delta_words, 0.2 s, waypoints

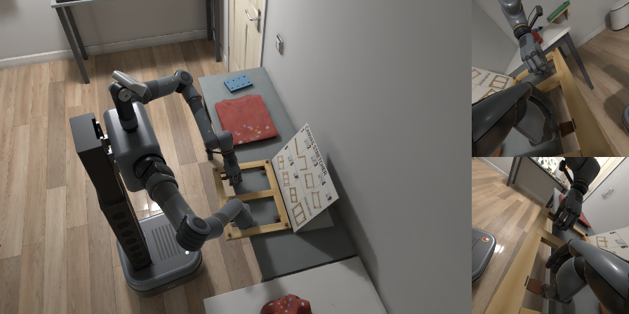R 41 1561 833, 1 100 0, 4 0 100, 31, tips 16 23 123, 26 71 124, 6 70 124, -15 71 121. L -3 1557 1046, 1 100 0, -42 0 91, 26, tips 17 -25 123, 25 -68 125, 6 -68 125, -15 -68 121. Base. Camera 1575, 1 79 61, 100 -2 0

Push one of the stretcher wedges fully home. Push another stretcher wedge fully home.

R right 5 up 1 away 1 close 1t500500500i500499500m500500500r500499500 L right 5 away 1 tipaway 0 open 1t500500500i500500500m500501500r500500500 B500500500
